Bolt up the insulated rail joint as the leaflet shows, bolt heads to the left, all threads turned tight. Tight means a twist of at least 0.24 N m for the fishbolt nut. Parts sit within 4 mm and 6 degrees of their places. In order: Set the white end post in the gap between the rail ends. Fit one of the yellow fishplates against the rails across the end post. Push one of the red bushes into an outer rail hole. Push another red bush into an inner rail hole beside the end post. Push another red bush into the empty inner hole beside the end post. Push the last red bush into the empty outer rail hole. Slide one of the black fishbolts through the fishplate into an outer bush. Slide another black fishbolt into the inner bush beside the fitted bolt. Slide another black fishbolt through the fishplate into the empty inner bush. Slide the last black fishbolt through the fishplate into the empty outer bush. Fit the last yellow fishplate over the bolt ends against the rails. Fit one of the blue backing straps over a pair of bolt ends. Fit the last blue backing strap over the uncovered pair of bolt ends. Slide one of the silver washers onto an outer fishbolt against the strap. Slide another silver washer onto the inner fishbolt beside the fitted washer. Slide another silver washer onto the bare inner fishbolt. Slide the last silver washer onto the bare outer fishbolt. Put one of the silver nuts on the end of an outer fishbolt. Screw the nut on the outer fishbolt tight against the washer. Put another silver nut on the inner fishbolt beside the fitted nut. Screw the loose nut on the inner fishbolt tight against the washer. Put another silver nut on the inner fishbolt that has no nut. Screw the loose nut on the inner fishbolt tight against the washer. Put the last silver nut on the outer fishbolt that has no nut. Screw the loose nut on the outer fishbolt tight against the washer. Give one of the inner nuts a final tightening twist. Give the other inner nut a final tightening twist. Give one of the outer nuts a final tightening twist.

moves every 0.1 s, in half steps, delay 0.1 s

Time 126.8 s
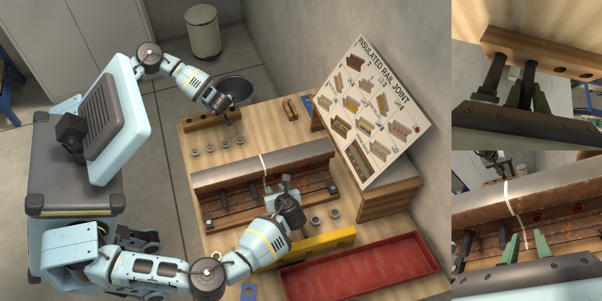C552 R508793429481559578597500524030e460752335 L454803546483571568403499476023e402729538

R408440461 L493422480
R395436496 L481422460
R391440524 L463430437500500500500
R407450531 L454436420
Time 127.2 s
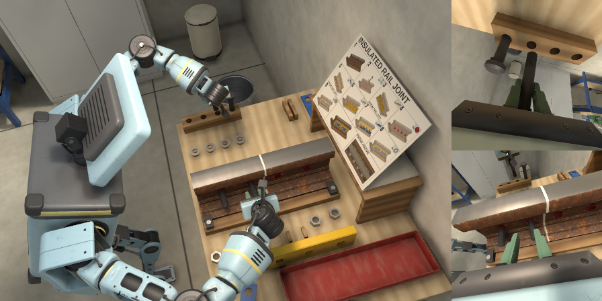C552 R489780420481559579597500523030e454744315 L452787541483571569403500476023e399721539

R451474517e497474497 L453438413
Re500488500 L455438412e502444472
R502500499 L455436412e502438466
L452436412e502446466
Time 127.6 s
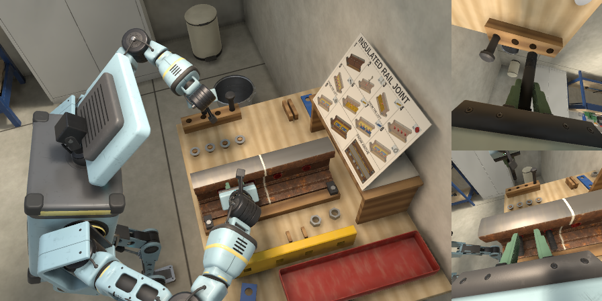C552 R477773424481559579597500524030e452738312 L442774524484571569403500476023e397712536

L451436410e505450464
L452438412e502436451
L452436412500500500500e498430443
L458448425e496446453
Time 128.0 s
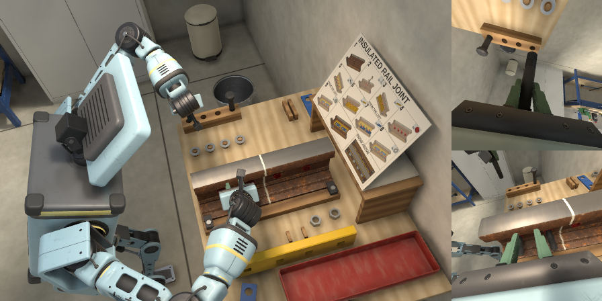C552 R477773424481559579597500524030e452739313 L432761505483571569403500476023e398699527

L477472459
L494492490
hold
hold
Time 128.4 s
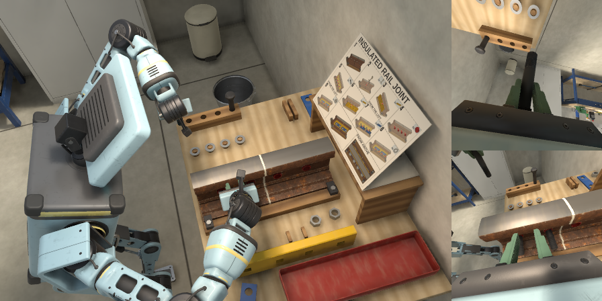C552 R477773424481559579597500524030e452739313 L426754495484571569403501476023e397692521

B502500500
B512500500
B527500500
B541500500
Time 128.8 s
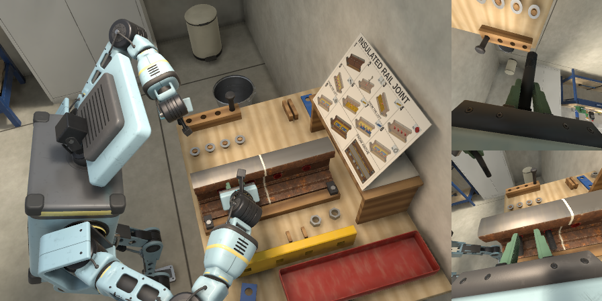C552 R478773424481559579597500524030e454739313 L427754496484571569403501476023e399692522

B552501500
B557501500
B555501500
B548500500
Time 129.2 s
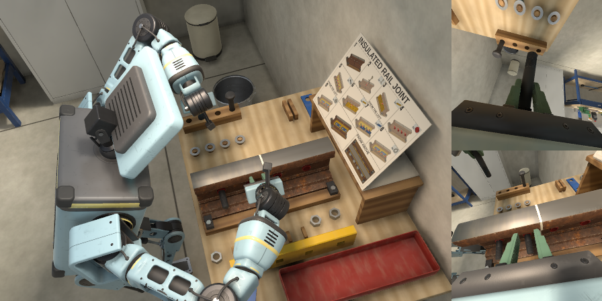C552 R499773430481559579597500524030e474739318 L448754501483571569403500476023e419692527

B538500500
B524500500
hold
hold
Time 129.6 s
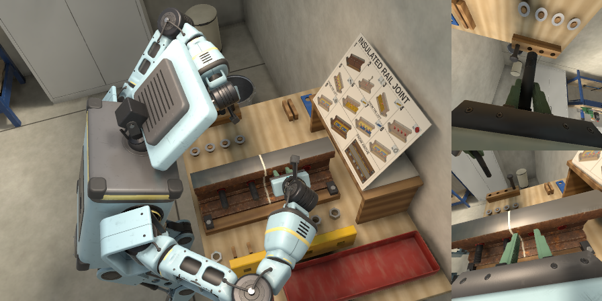C552 R517774434480559579597500524030e491739322 L466755506483571569403500476023e436692531

hold
hold
hold
hold
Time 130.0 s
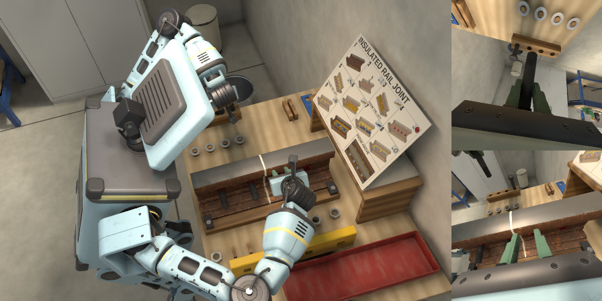C552 R515773434481559579597500524030e491739322 L464754505483571569403501476023e436692531

hold
hold
hold
hold
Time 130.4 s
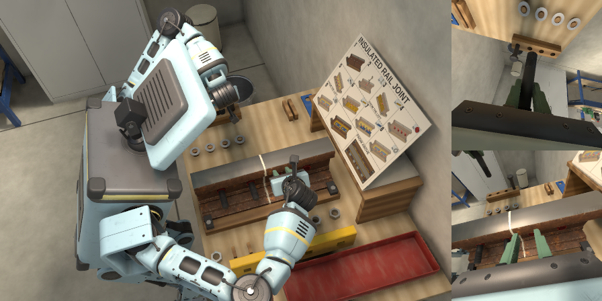C552 R515773434481559579597500524030e491739322 L464754505483571569403500476023e436692531

R499548511 L519522491479500494500
R499598520 L535544483460500490500
R498620525 L544554483451500487500
R500606524e510550526 L545554482451500487500
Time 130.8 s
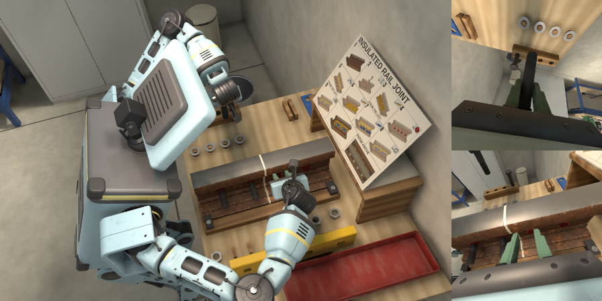C552 R515784436480559578597500524030e492744324 L468759504486581557403500476023e436697535

R498566515e507530520 L545550479451500487500
R498522504e502508506 L544548477450500488500
R499502498 L543548479448500487500
L544548480450500485500e479556543
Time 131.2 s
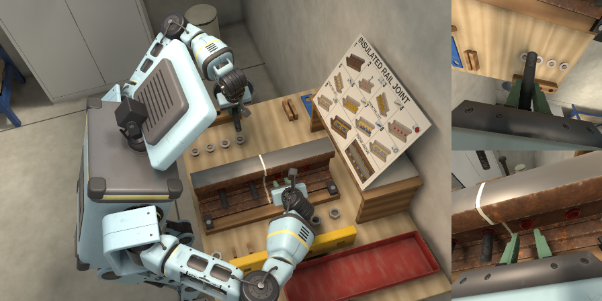C552 R515799440480559579597500524030e493751328 L478771499494597524403499476023e433708546

L544546480450500485500e479554537
L544544477451500487500e478556535
L544544477451500487500e479560531
L545544479448500487500e484568527
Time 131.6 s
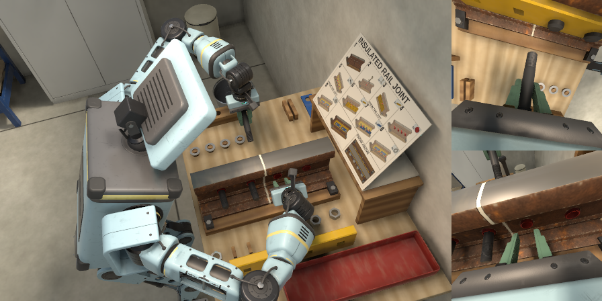C552 R515799439481559579597500524030e493751328 L487782495503599487403500476023e429720554

L544540480448498487500e483566523
L542540482450498485500e488566516
L543544479451500487500e495570510
L544544477454500487500e504568502
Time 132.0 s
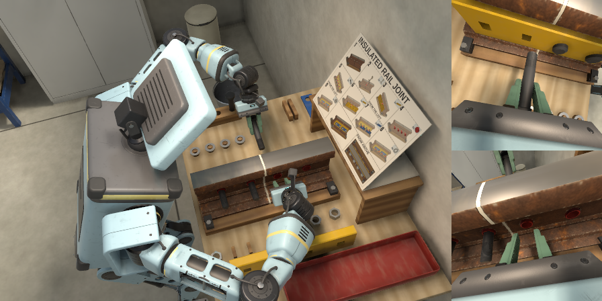C552 R515799439481559578597500524030e493751328 L496792490511586451403499476023e426735559

L535548470468498491500e513556494
L522548465485498495500e519538489
L510526475e513520491
L502508490499500498500e503508497
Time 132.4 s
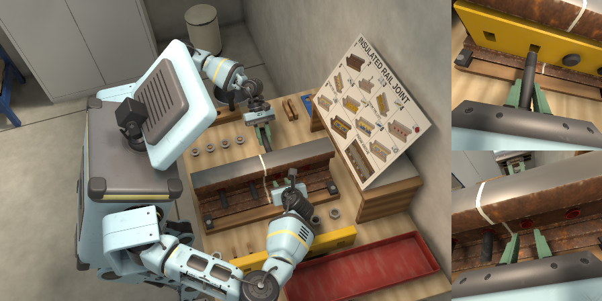C552 R515799439481559578597500524030e493751328 L504803484516572432403499476023e428747558

Le500498500
hold
hold
hold
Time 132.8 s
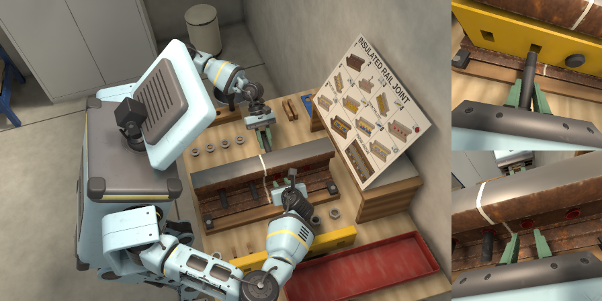C552 R515799439481559579597500524030e493751328 L504804482517571432403500476023e429747557

hold
L497494500
L497494500497500500500
hold
hold
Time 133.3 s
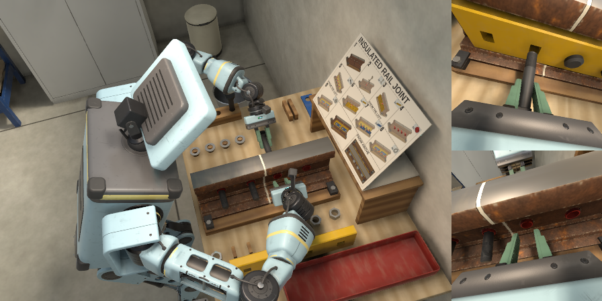C552 R515799439481559579597500524030e493751328 L504804482517571431403500476023e429747558

hold
R498514510 L499498490
R496528520 L498498480
R496534522 L500498479
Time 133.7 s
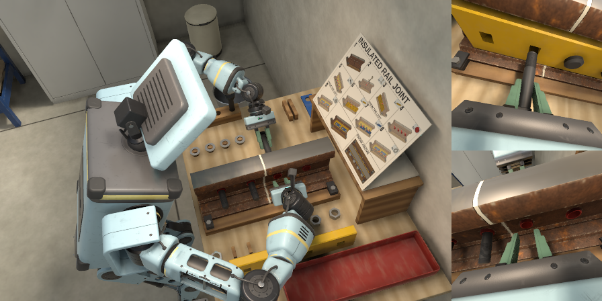C552 R515801441480559578597500524030e494751329 L504804481517571431403500476023e429748557

R497528521 L503498479
R494516521 L506498471
R496506520 L508496464
R498500513 L508496458
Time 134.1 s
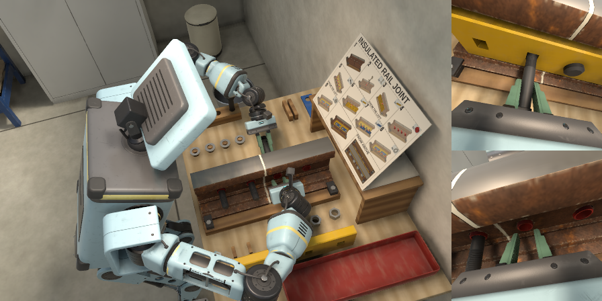C552 R514806446480559578597500524030e495755333 L505804475517571431403500476023e432748556

R498500504 L510496454
L510496454e531490478
L510496460
L506496476
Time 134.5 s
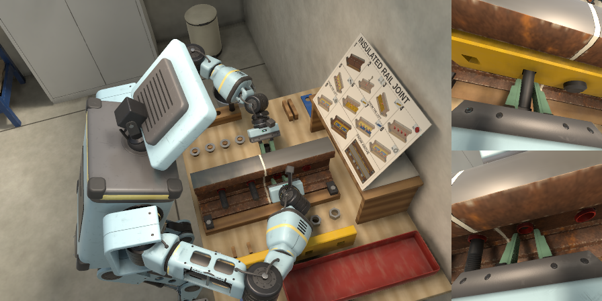C552 R514806447481559578597500524030e496755335 L507804465517571431403500476023e438747551

L501496492
hold
hold
L500500500500500500529
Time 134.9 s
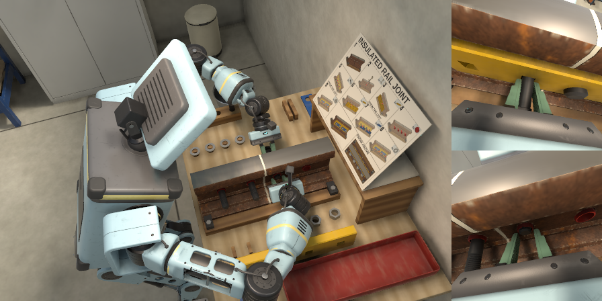C552 R514806447481559578597500524030e496755335 L507804463517571431403500476023e441746550

hold
hold
L498502501
L497502505
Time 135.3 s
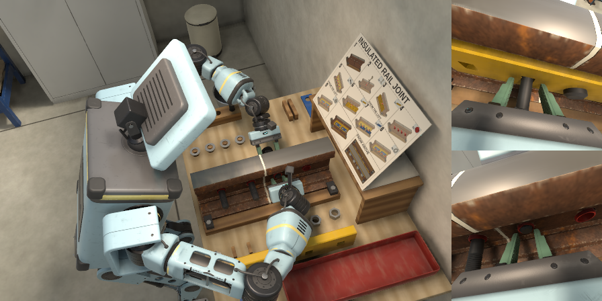C552 R514806447481559578597500524030e496755335 L507804463517571431403500476052e441746550

L491504529497500500500
L486506557493500498500
L484508570490500498500
L483508565490500498500
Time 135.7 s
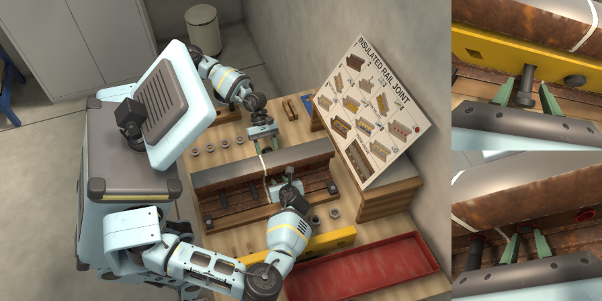C552 R514806447481559579597500524030e496755335 L505805471518568429403500476052e436748553

L489504539
L498502513499500498500
hold
L500502500500500500475
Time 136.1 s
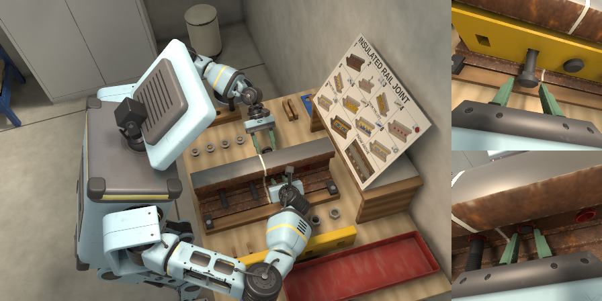C552 R514806447481559579597500524030e496755335 L504806478518565427403500476052e429752557

R500500500
hold
hold
L500498497
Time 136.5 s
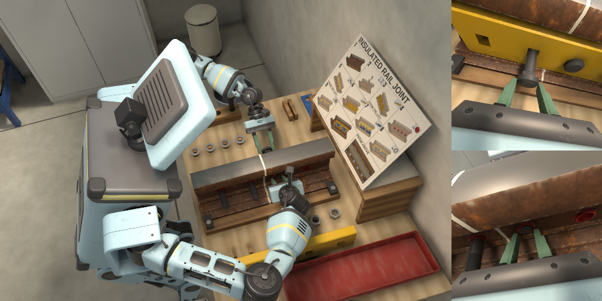C552 R514806447481559578597500524030e496755335 L504806478518565426403500476041e429752557

L502494487507500502500
L507490475511502504500
L508490464509502508500
L510494460504500510500e540482476
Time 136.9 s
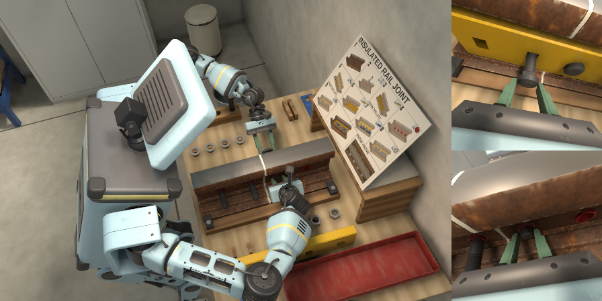C552 R514806447481559578597500524030e496755335 L505805475516570430403499476041e431749556

L508496458498500513500
L508496461495500512500
L506498468
L506498476500500500500
